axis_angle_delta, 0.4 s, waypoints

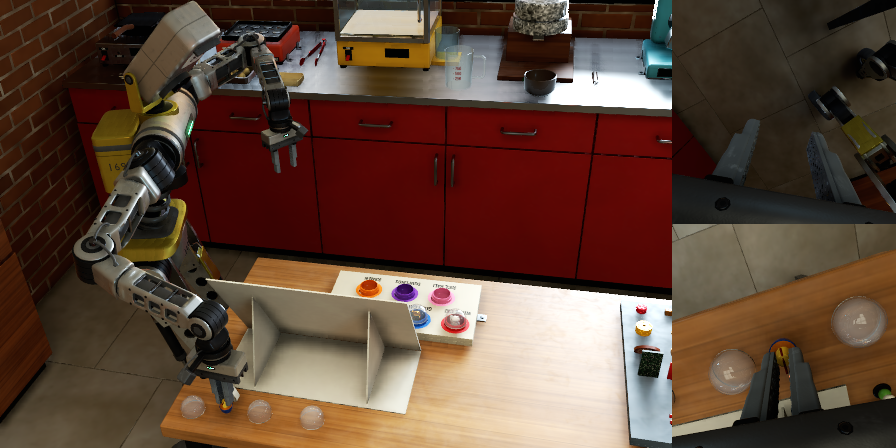R 227 -662 891, 0 -1 -100, -94 35 -1, 11. L 330 172 973, 0 0 -100, -82 -57 0, 45. Base. Camera 514 -1775 2034, -2 84 -55, 100 -2 -7

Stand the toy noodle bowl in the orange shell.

right position: 5.1 1.7 14.9; rotation: 0.07 -0.01 1.00 11.2; gripper: 0.1
left position: 0.0 0.0 0.0
base: 0.0 0.0 0.0
